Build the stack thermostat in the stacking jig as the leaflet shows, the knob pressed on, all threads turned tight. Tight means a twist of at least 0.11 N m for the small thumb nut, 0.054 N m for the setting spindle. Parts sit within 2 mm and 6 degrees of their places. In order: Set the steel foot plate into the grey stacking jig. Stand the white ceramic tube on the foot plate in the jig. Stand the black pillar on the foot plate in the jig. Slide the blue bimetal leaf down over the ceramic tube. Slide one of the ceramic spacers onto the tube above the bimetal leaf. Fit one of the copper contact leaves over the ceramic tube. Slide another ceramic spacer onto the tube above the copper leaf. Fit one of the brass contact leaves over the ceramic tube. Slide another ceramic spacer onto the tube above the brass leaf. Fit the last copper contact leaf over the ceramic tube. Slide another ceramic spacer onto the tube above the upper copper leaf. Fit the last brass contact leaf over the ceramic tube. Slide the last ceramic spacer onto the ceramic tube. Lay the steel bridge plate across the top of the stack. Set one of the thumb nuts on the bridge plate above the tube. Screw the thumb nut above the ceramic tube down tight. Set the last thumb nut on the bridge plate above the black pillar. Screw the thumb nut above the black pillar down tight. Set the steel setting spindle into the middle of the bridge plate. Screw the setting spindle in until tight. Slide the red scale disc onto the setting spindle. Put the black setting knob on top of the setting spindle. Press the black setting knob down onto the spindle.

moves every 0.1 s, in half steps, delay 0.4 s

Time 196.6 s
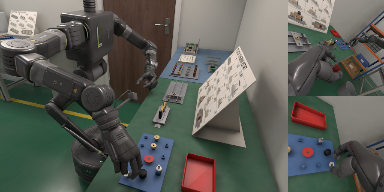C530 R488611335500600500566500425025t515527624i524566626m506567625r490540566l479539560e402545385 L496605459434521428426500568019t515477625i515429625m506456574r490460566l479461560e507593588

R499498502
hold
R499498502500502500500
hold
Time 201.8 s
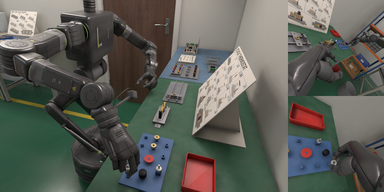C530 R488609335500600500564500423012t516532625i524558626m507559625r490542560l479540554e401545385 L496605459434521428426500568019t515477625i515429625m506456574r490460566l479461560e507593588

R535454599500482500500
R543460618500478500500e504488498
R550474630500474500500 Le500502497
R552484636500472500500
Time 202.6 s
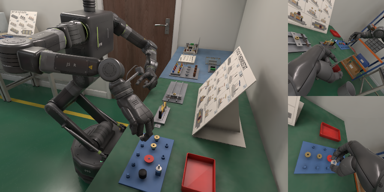C530 R500599365501600499578499438011t516532625i524558625m506559625r490541560l478541553e402544384 L495605459434521428426500568019t515477625i515429625m506456574r490460566l479461560e507593588

R550492635501474498500
R550492635501476498500e577486506
R546496624500478500500
R538498604500482500500t499506498r499500499
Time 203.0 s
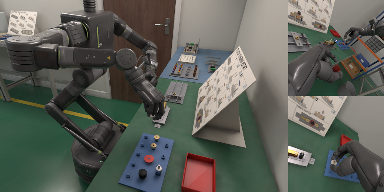C530 R509598387501600500587499452011t516532625i524558625m506559625r490541560l478541553e408542384 L496605459434521428426500568019t515477625i515429625m506456574r490460566l479461560e507593588

R527508576
R515520548501494498500
R505530524
R500532510
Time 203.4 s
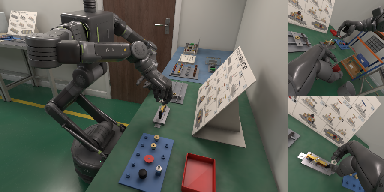C530 R519598414501600500594499467011t516532624i524558625m506559625r490541559l478541553e425539386 L496605459434521428426500568019t515477625i515429625m506456574r490460566l479461560e507593588

R499528504
R499522502
R499516502
hold
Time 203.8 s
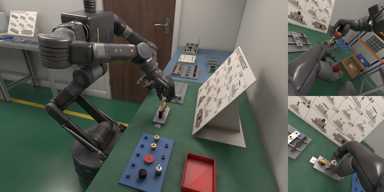C530 R522603420502600501595499470011t515532624i524558625m506559625r490541559l478541553e430541387 L496605458434521428426500568019t515477625i515429625m506456574r490460566l479461560e507593588

hold
hold
R499498504490500503500
R500500507482500504500e526490509
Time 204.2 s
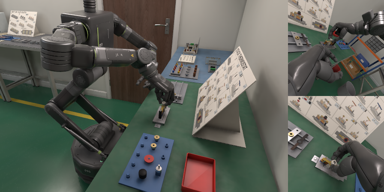C530 R522607420502600501595499469011t515532624i524558625m506559625r490541559l478541553e431542387 L496605459434521428426500568019t515477625i515429625m506456574r490460566l479461560e507593588

R500502510476500505500 Le500498500
R500502510479500505500
R500502507485500504500
R499498502
hold
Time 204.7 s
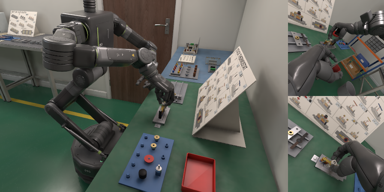C530 R522607420500600494595498470011t515532624i524558625m506559625r490541559l478541553e435541388 L496605458434521428426500568019t515477625i515429625m506456574r490460566l479461560e507592588

R496500499
R498500499503500500500
R498500499506500499500
R498500499510500497500
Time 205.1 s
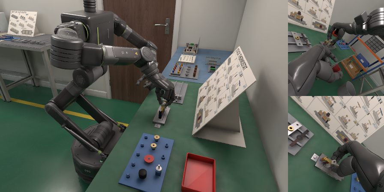C530 R522608421498599485595498470011t515532624i524558625m506559625r490541559l478541553e437541389 L496605459434521428426500568019t515477625i515429625m506456574r490460566l479461560e507593588

R498500499516500494500
R497500498517500493500
R497498500516500494500
R497498500
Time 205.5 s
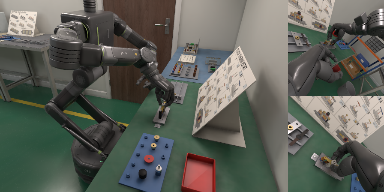C530 R522608420498599488595498470011t515532624i524558625m506559625r490541559l478541553e436542388 L496605459434521428426500568019t515477625i515429625m506456574r490460566l479461560e507593588

hold
hold
hold
hold
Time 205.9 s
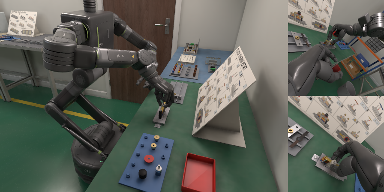C530 R521609420502600498595498470011t515532624i524558625m506559625r490541559l478541553e431543387 L496605458434521428426500568019t515477625i515429625m506456574r490460566l479461560e507593588

hold
R498498503
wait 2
R498500503
Rt500504499m500497498
R498498503498500499500t500501500i500499500m500499500
Rt500499500i500501500m500501500
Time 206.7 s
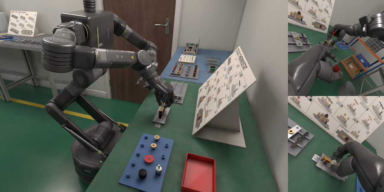C530 R521609420502600499595498470011t515532624i524558625m506559625r490541559l478541553e431543387 L496605459434521428426500568019t515477625i515429625m506456574r490460566l479461560e507593588

Rt500499500i500502500m500501500
R499496502t500498500i500502500m500502500
R499490502t500498500i500503500m500502500
R500482503502500501500t500495500i500507500m500507500r500500501l500500501e500486500
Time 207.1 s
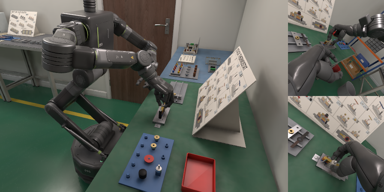C530 R521609420502600498595497470013t515531625i524558625m506560626r490541559l478541553e431543387 L496605458434521428426500568019t515477625i515429625m506456574r490460566l479461560e507593588

R500468503t500497500r500499503l501498503
R500456503502500504500r501498503
R499456502i500502500r500498503l500500503
R499462502r500500502l500500503
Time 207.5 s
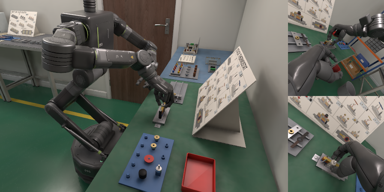C530 R521608420502600498595497470018t515529624i524561625m506562626r490541559l478541553e431543387 L496605459434521428426500568019t515477625i515429625m506456574r490460566l479461560e507593588

R499478502502500501500r500500502l500500502
Rr500500502
Rr500500502l501500501
hold
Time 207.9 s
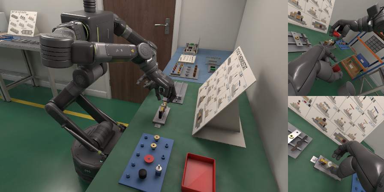C530 R521601420500600499595500470026t515526624i524567625m506567626r490539563l478540558e431539387 L496605459434521428426500568019t515477625i515429625m506456574r490460566l479461560e507593588

Rr500501501
R499498504t500495500i500505500m500505500
R501498508t500489500i500511500m500511500
R507496517t500485500i500515500m500515500
R512496528t500483500i500517500m500517500
R518496543t500482500i500517500m500517500
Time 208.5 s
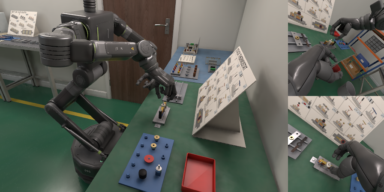C530 R521600420500600500595500469027t515526624i524568625m506568626r490540566l479539559e431539387 L496605459434521428426500568019t515477625i515429625m506456574r490460566l479461560e507593588

R523496554i500512500m500512500
R528494564e560492523
R532494572e566490528
R535492577e573488535 Le501498498
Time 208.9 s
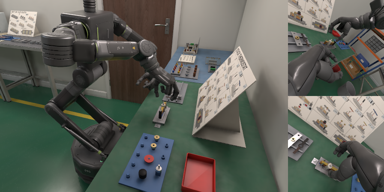C530 R523600423500600500595500469064t515508625i524587626m506587626r490540566l479539559e435539388 L496605459434521428426500568019t515477625i515429625m506456574r490460566l479461560e507593588

R537494579e572492540
R535492577
R531496574
R528496564
